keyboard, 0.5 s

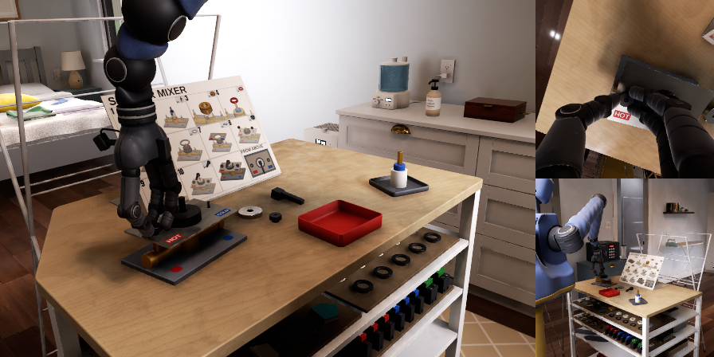R -211 328 726, 1 100 3, 34 -3 94, 12, tips 0 -19 176, 15 16 177, -15 15 177. Camera 420, -1 33 94, 100 4 0

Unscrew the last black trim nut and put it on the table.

> d2 q41 x12
